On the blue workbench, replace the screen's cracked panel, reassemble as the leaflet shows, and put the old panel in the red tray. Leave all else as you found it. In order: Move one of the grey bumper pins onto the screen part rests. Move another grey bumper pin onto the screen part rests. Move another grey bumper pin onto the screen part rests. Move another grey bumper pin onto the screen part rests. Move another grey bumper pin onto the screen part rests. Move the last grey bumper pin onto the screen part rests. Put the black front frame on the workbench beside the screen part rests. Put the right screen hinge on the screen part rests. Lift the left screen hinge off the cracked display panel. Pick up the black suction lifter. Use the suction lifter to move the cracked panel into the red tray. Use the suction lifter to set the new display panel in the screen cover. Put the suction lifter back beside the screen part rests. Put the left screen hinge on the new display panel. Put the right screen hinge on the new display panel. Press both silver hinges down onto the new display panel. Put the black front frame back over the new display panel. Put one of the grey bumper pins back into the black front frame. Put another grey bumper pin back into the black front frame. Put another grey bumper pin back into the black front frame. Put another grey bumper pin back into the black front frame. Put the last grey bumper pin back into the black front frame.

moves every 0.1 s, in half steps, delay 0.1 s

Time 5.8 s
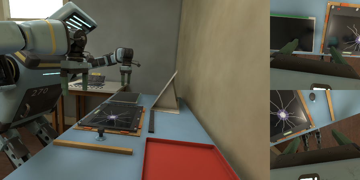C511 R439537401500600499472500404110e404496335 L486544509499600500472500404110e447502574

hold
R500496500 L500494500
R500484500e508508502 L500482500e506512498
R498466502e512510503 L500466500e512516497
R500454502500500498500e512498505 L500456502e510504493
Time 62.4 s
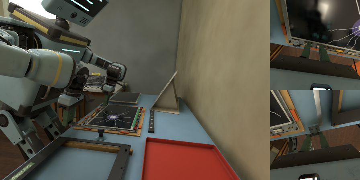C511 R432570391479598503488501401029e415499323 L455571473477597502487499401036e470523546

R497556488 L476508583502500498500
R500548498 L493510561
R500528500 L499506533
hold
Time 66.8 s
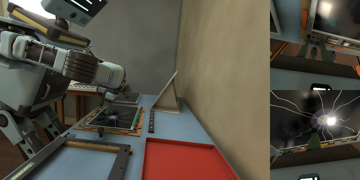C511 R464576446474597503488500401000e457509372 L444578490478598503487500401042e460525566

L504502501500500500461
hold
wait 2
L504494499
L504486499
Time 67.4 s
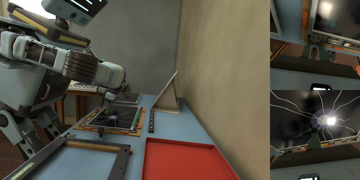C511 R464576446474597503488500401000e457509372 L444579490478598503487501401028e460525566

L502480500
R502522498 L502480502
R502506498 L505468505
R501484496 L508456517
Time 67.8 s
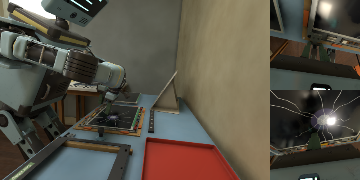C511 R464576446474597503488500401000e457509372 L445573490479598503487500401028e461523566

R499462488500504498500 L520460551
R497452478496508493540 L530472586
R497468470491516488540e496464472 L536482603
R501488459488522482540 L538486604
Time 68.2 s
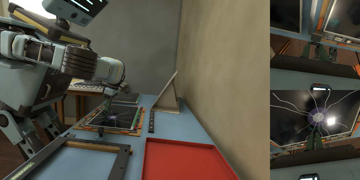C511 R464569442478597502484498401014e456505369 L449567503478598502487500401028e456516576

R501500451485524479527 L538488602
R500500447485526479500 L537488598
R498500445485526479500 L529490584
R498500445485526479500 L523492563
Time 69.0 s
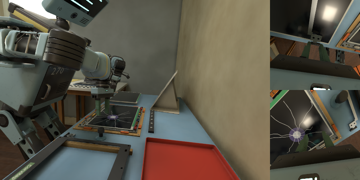C511 R464568419508598481444489418048e451496355 L460563530478598502487500401028e434503596

R497498443485526479500
R498498445485526479500
R498500445483526479500
R498498445483526479500
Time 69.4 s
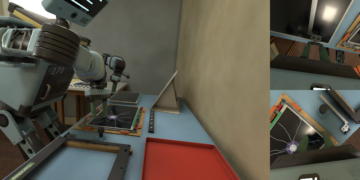C511 R463567407518593468427491432048e448495351 L460563530479598503487500401028e434502596

R496496446485526479500
R496496446485526479500
R499498451485524479500e497498495
R507500457486522483500
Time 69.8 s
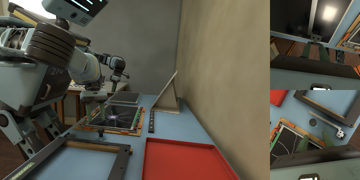C511 R463567395525585454415497448048e446496348 L460563530479598503487500401028e434502596

R523502468491514490500
R536506477 L500500500
R528504487
hold
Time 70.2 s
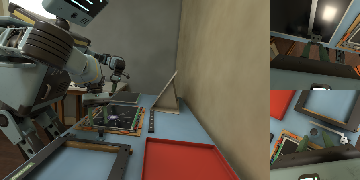C511 R468567390526582449411499454048e445496347 L460563530479598503487500401028e434502596

hold
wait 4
R498500500
R496502501
hold
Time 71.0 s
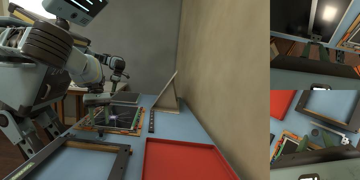C511 R468567390526582449411499453048e445495347 L460563530479598503487500401028e434502596

hold
hold
R503510495
R506520490498500498500
R509528486
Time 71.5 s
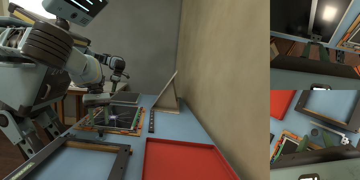C511 R468568390526582449411499453048e445496347 L460563530479598503487500401028e434502596

R509532484
R509530484
R505524487e498502498
R505514493
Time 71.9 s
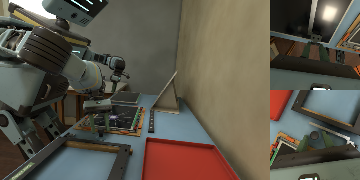C511 R470575386526581448411499454048e444499346 L460563530479598503487500401028e434502596

hold
hold
R498500500500500500460
R498500500500500500460
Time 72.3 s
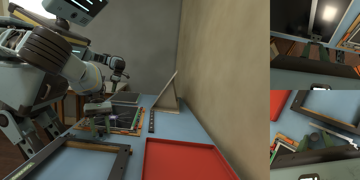C511 R470576386526581448411499454048e444499346 L460563530479598503487500401028e434502596

R500500500500500500460
R500500500500500500471
hold
hold
R500478500
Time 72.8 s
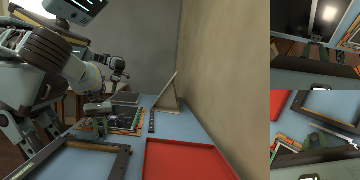C511 R470576386526581448411499454026e444499346 L460563530479598503487500401028e434502596

R501458504
R504450518500494500500
R508458537500486500500
R514476562500474500500
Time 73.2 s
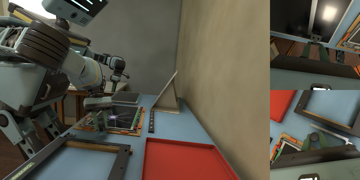C511 R470569387527581449412499452026e444496345 L460563530479598503487500401028e434502596

R519492582500466500500e539492555
R521500590500462500500e541494562
R521500592500462500500e537496561
R519500592502462500500e530500561
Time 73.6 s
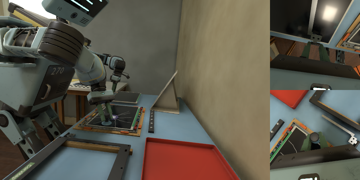C511 R475566406540581457428499431026e453494359 L460563530478598503487500401028e434502596

R517500593502462500500e526502562
R517500593500462502500e524498560
R517500593500464502500e522498561
R517500591502470500500e520498559
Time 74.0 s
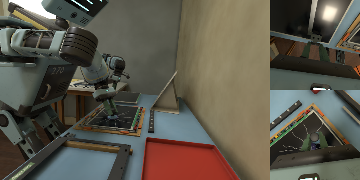C511 R478566423548582468447499415026e458494369 L460563530479598503487500401028e434502596

R515502585502478500500e516504562
R513512577500488500500e513516567
R511526565e510524561
R507532539
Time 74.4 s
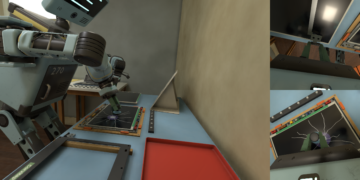C511 R481567441552582477461499408026e461495383 L460563530479598503487500401028e434502596

R503530514
R500518500
R500506498
R500492498
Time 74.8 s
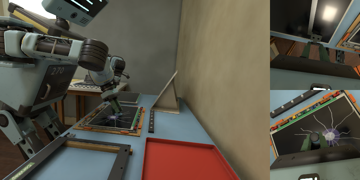C511 R482572447553582477461499408026e462499388 L459563530479598503487500401028e434502596

R500474498
R502458498
R498456500e501468496
R498472500
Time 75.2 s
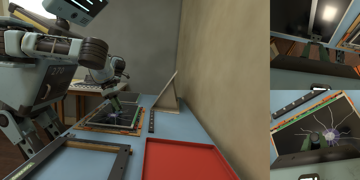C511 R483568446552582477462499408026e462497387 L460563530478598503487500401028e434502596

hold
hold
R500496500
hold
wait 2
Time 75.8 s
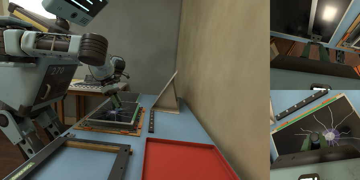C511 R482565446552582477461499408026e462494387 L460563530479598503487500401028e434502596

R501498477
R505498450
R508498420
R510496401e475482407
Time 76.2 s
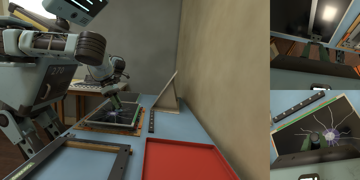C511 R484565437552582477462499408026e460493377 L460563530479598502487500401028e434502596

R510496391500500500500e466474395
R510498391e458474399
R510498391
R510496393
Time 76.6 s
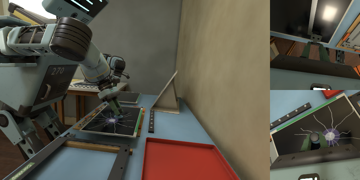C511 R486565413553582478462500408026e451489355 L460563530479598502487500401028e434502596

R510498393500500502500e433486406
R510498391e429482416
R510496391e424484421
R510496391e422492430
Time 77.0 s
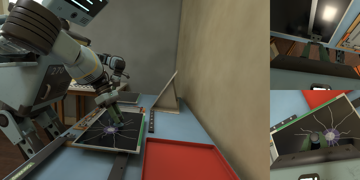C511 R488565390552583478462499407026e436486337 L460563530478598503487500401028e434502596

R512494393
R510498393e414514440
R512496393e414514446
R512496391e423504458
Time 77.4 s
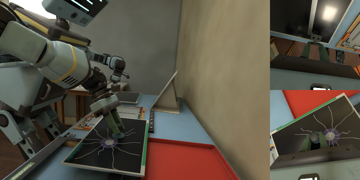C511 R490565370552583478462499407026e423487327 L460563530479598502487500401028e434502596

R523496396e442498472
R540496405e468500487
R567494423e509494504
R586496444e541490519
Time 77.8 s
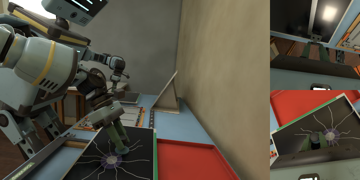C511 R497565348551583478462499407026e411488320 L460563530479598503487500401028e434502596

R600494461e562494531
R608490469e571496539 L500498502500500500500
R605498474e576506546
R607492474e573510551
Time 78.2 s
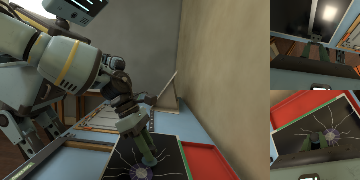C511 R518565339551583478462499407026e422487326 L460563530478598503487500401028e434502596

R603494474e573516557 L500500500
R599494475e570530562
R578506482500500498500e553542553
R549516491e536540541
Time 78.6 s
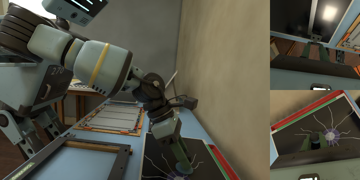C511 R541566332551583479462499407026e440493341 L460563530478598503487500401028e434502596

R522514497
R507502503
hold
hold
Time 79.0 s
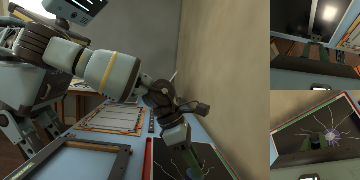C511 R544568331551583478462499407026e443497344 L460563530478598503487500401028e434502596

hold
R500514500
R500528500
R498534500
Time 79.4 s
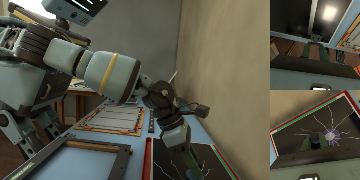C511 R544570331551583478462499407026e443497344 L460563530478598503487500401028e434502596

R500524502502500498500
R498512502507500496500
R498500500517500494500
R497498497525500492500
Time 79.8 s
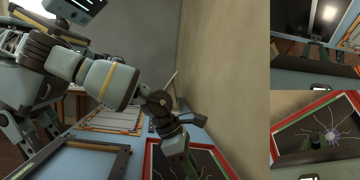C511 R544574332553583483462505408027e443502345 L460563531478598503487500401028e434502596

R497496497528500489500
R497494497530502487500
R499494496532502487500
R497494495528500487500
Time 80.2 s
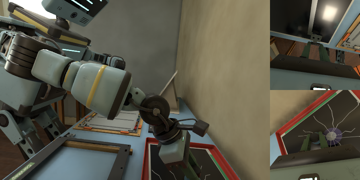C511 R543573331560580499463527411026e438505340 L460563530478598503487500401028e434502596

R497496495521500491500
R500496498511500495500
hold
hold
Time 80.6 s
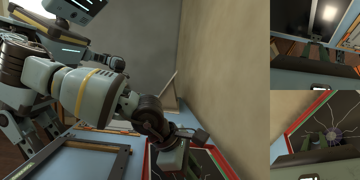C511 R543572330563577507464537414026e436507339 L460563530478598503487500401028e434502596

hold
hold
R498478502
R496458509500498500500e490468482
R480460537498494500500e479458470
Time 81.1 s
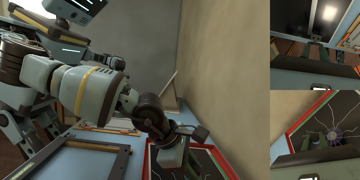C511 R543569331563577507464537414026e435506338 L460563530478598503487500401028e434502596

R459478571496488501500
R447490590494484499500
R444496597494484499500
R443500599496484501500
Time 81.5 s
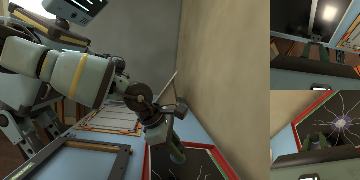C511 R533565348563577509473533409026e427497330 L460563530478598503487500401028e434502596

R443502601496482501500e480486486
R445502599494482501500e490490492
R447502598494484499500e495496497
R451500601494484499500
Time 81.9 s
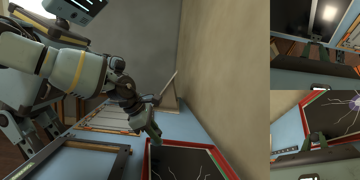C511 R523565367562578513483529406026e425495328 L460563530478598503487500401028e434502596

R454500605494484499500
R459504606494482501500
R463502607494482501500e534504525
R465500608494484499500e540502530
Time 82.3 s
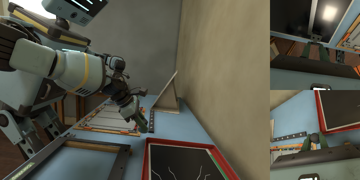C511 R513565392560578517496524403026e429497331 L460563530478598503487500401028e434502596

R465500607494484499500e543506535
R464500605494484499500e544508539
R464500605494484499500e548508547
R465500607494484499500e551508554
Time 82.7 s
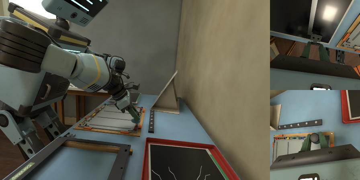C511 R506565412559579520506520402026e436498337 L460563530478598503487500401028e434502596

R465502607494484499500e551510560
R465500607494482499500e550510567
R465500607494484499500e549508573
R464502605492484500500e549508579
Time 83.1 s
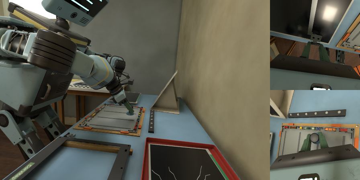C511 R499565435556579523519515403026e447499349 L460563530478598503487500401028e434502596

R466500604494484499500e544506584
R464500605494484499500e538506588
R464500605494484499500e534506593
R465500607494484499500e530504596
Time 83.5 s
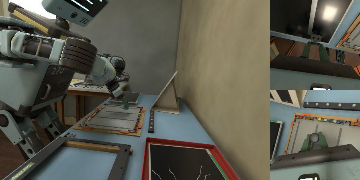C511 R492565458554580525530510405026e456501367 L460563530478598503487500401028e434502596

R465500607494484499500e524502597
R466500604494484499500e516504599
R467498600494484499500e509502594
R472500582496486499500e504502579
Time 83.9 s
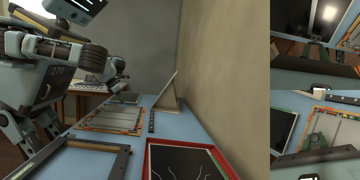C511 R484565483550582528542505409026e462502393 L460563530478598503487500401028e434502596

R479500560498490498500
R489500531
hold
R500500500500500500500
